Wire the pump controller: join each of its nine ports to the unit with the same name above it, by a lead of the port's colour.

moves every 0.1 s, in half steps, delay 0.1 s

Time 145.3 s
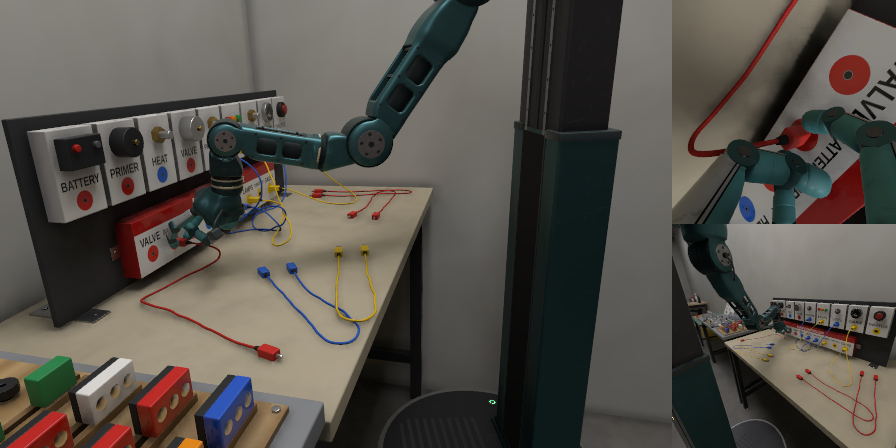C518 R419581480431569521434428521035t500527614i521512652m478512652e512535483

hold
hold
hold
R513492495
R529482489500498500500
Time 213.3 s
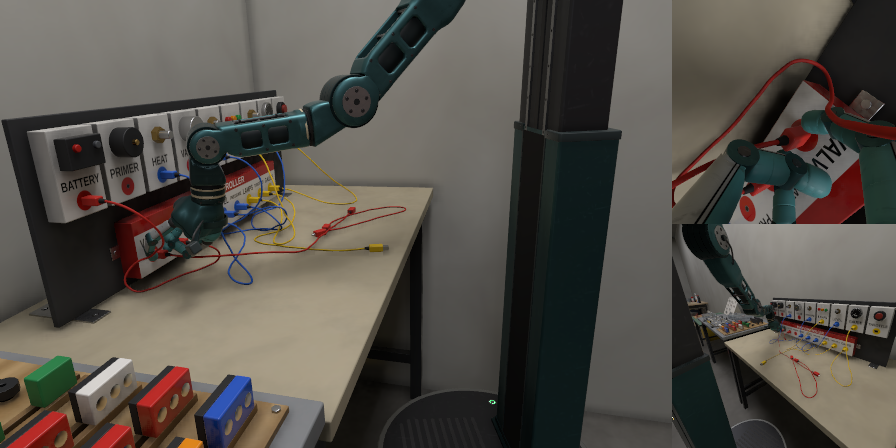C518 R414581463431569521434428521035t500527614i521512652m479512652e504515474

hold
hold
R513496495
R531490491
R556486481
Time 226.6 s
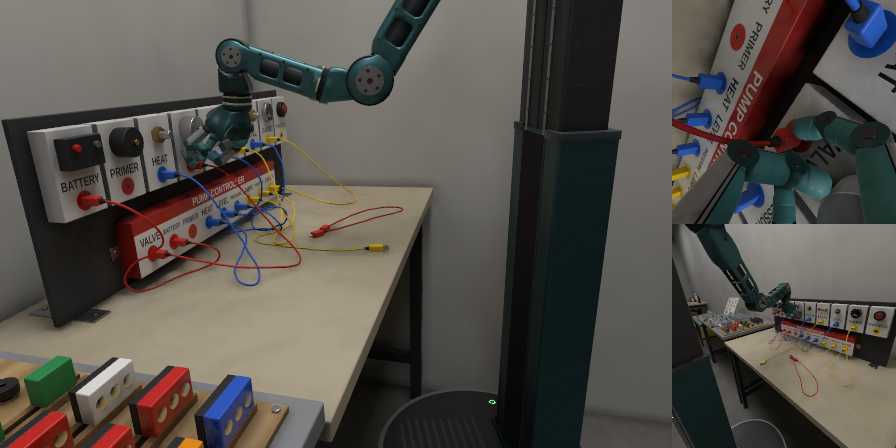C518 R424546505433571523433429523034t500527614i519511648m476514649e515507493

Ri502501503m503498502
Ri499500504m506497502
Ri498499503
Ri498499502m503498501
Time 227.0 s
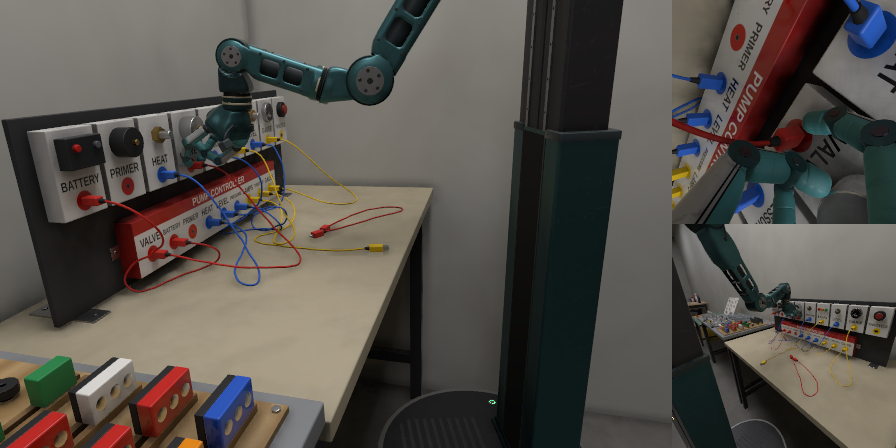C518 R424546505433571523433429522036t500527614i522513651m478513652e515507493

hold
hold
R515498495
R534496490
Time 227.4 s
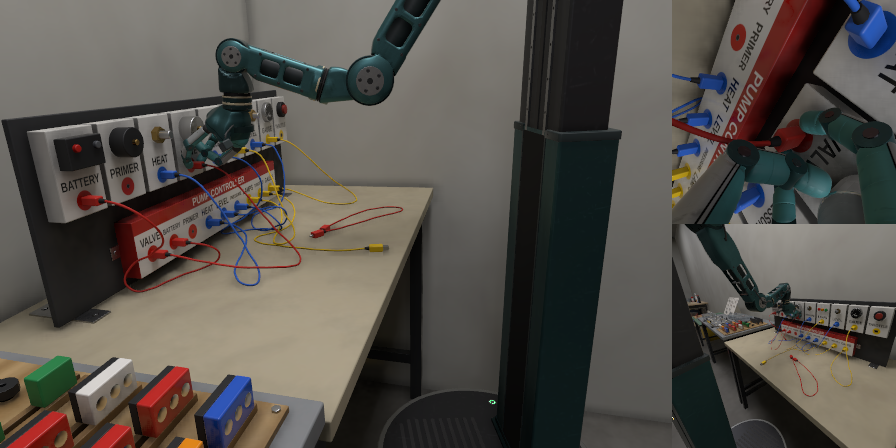C518 R425546505433571523433429523033t500527614i521512652m480512652e516507493

R559494484502500504500
R579492481502496510500
R597502490500484508500
R602518508500472503500
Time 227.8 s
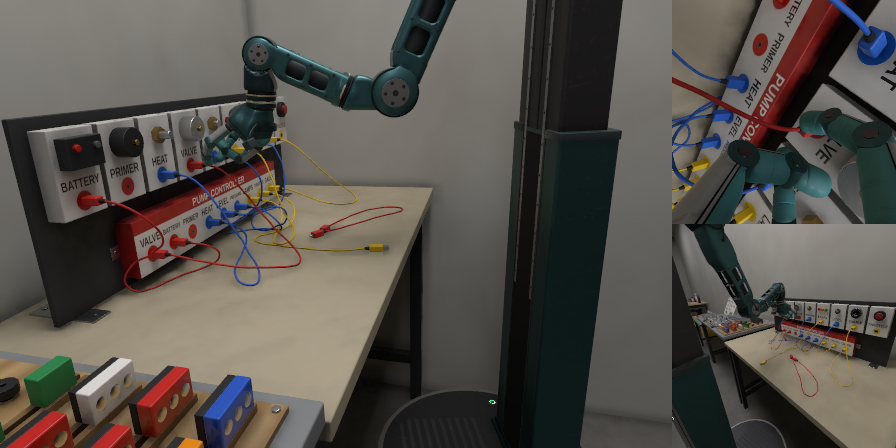C518 R441545501429567520435426519033t500527614i521512652m480512652e533515492

R599534530501460499500
R588546544503452494500
R581554551501448493500
R578558554501446493500
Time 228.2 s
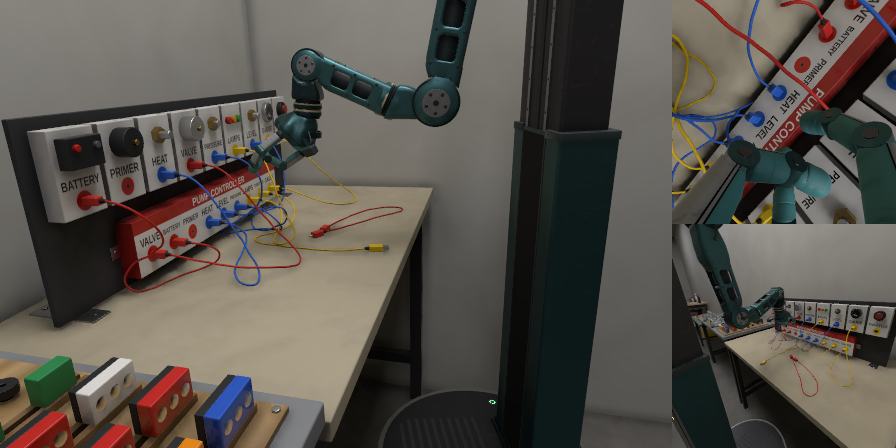C518 R460554509428569496431428496033t500527614i521512652m480512652e551519494

R578558554501444496500
R578558554501442499500
R575562551500444500500
R571564550501448499500
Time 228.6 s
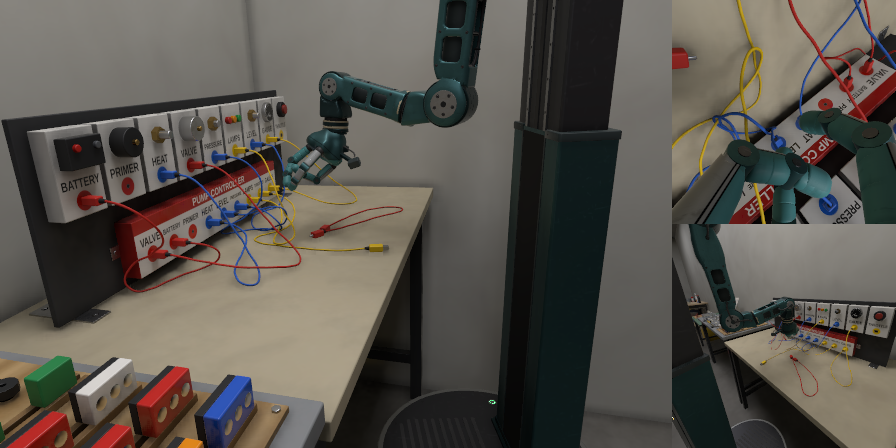C518 R477567520437570467438429468033t500527614i521512652m480512652e556519494

R558562541501456499500
R542558528501468499500
R522544515503482500500
R509530505
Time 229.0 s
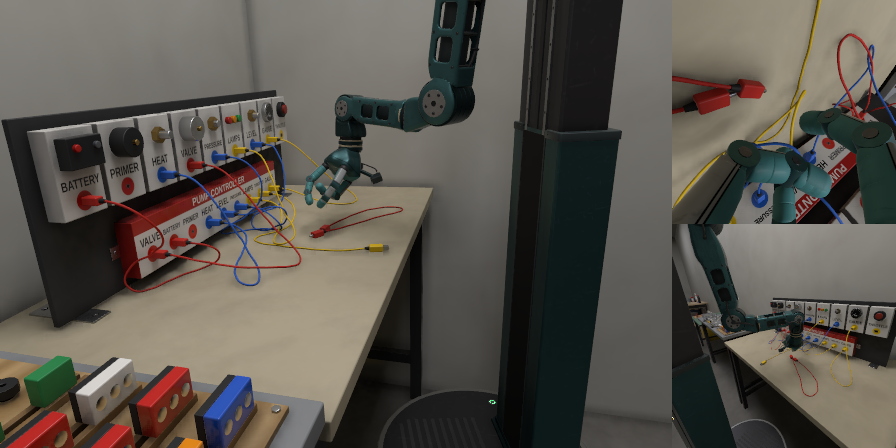C518 R487579526446570453447429454033t500527614i521512652m480512652e554519497

R503516500501498499500
hold
hold
hold
R499508499
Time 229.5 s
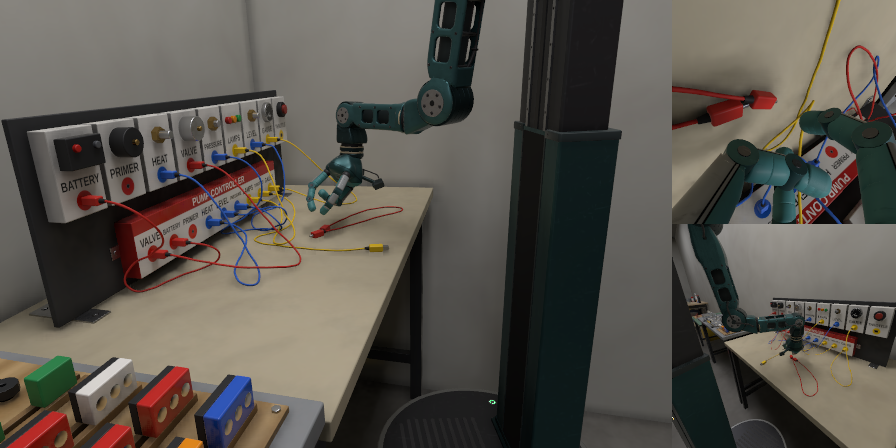C518 R487581526447571453447429453033t500527614i521512652m480512652e554519498

R499518499
R500534500
R499546501
R499546501500502500500
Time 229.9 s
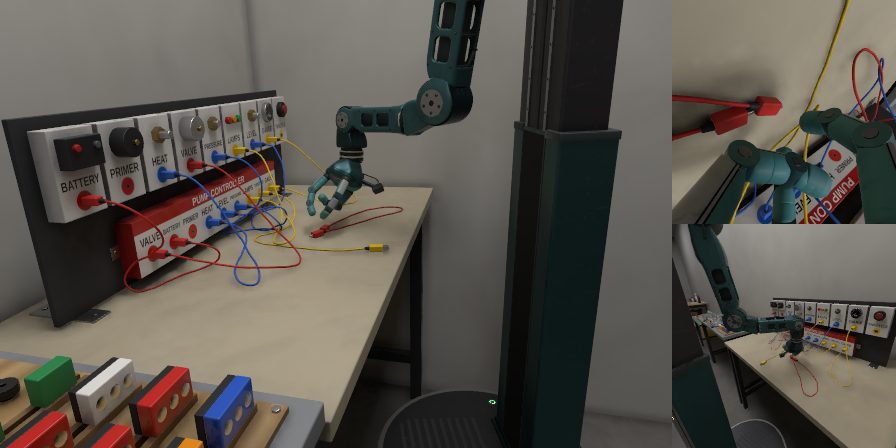C518 R487586526447571453447429453033t500527614i521512652m480512652e553519499

R500540500
R501530499
R500518500
R500508500503500500500
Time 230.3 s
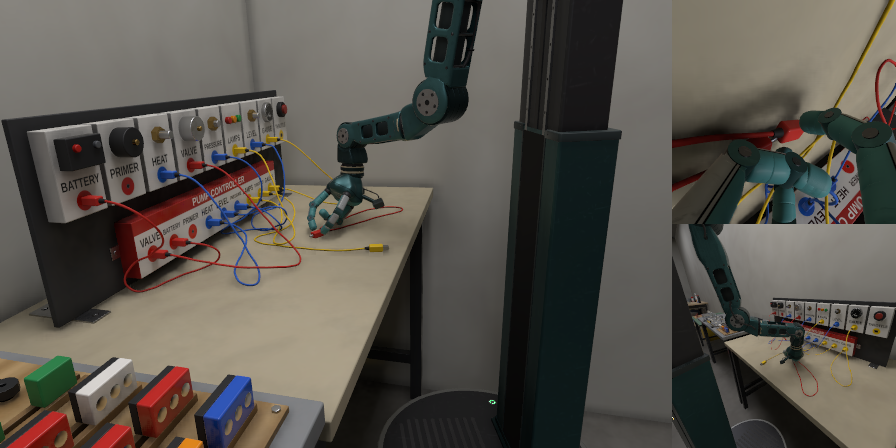C518 R487594526447570453447429454033t500527614i521512652m480512652e551519500

hold
hold
hold
Ri491495500m509495500
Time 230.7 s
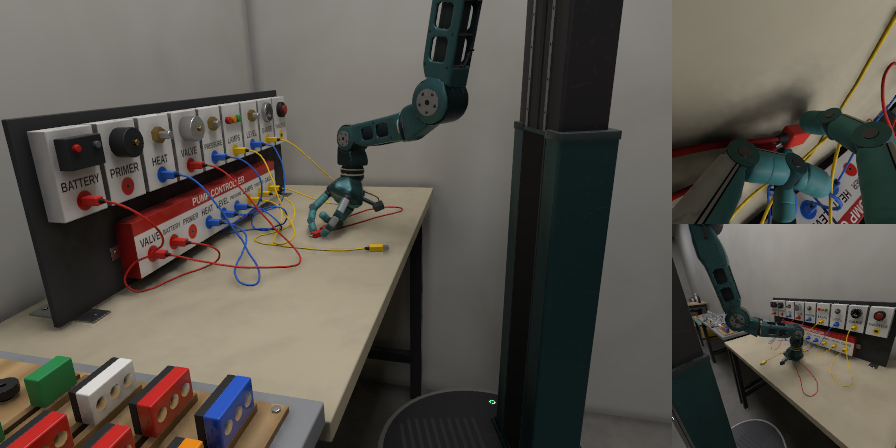C518 R487594526447571454447429453033t500527614i521512652m480512652e551519500

Ri483490493m518490492
Ri482490492m518489491
Ri481489488m519489488
Ri481489487m519489487
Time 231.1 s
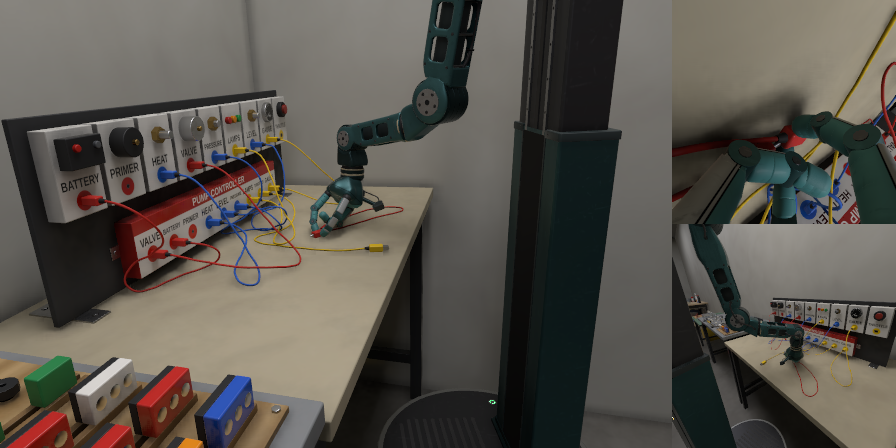C518 R487594526447571454447429453023t500527614i514508651m487508651e551519500

Ri481489488
hold
hold
hold
R500484500
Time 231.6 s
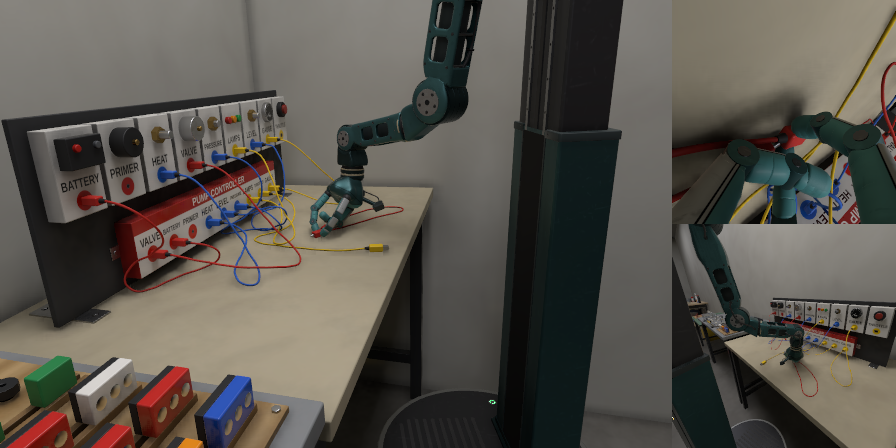C518 R487594526447571454447429453023t500527614i514508651m487508651e551519500

R501466496500502500500
R503446473500512500500
R504434449499526499500
R502442419499540501500
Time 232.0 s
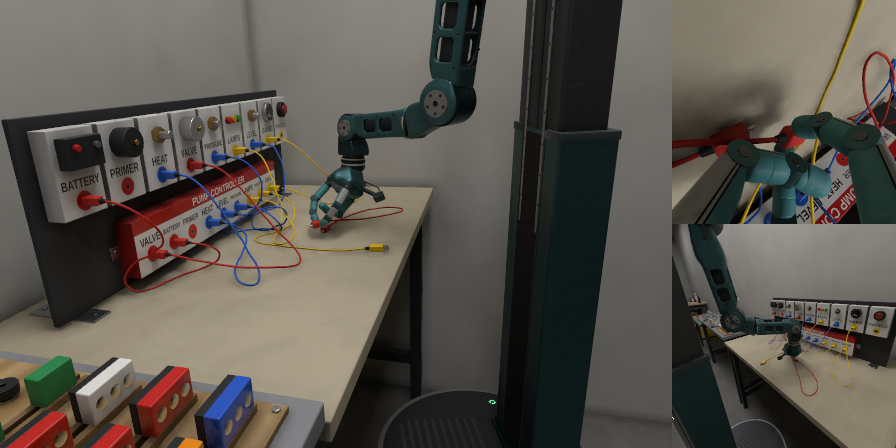C518 R487584521443571459442430458023t500527614i514508651m487508651e558519493

R498458397499550501500
R491474390499554501500
R485484396497554500500
R474492405497556500500
